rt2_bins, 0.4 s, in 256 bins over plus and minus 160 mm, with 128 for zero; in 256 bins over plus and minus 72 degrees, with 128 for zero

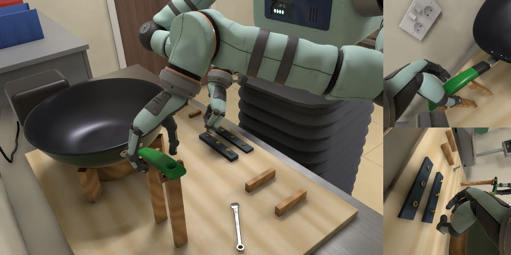R 353 -56 909, 40 -30 -87, 59 81 0, 8, tips 15 25 90, 15 54 92, 5 36 62. L 602 101 1050, 1 5 -100, -99 10 0, 46, tips 13 -10 105, 18 -69 105, 4 -69 105. Base. Camera 832 484 1397, -52 -65 -56, -75 66 -7

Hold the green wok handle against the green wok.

0 128 128 128 128 128 128 229 128 128 128 128 128 128 128 128 128 128 129 128 128 128 128 110 128 128 128 128 128 128 128 128 128 128 128 128
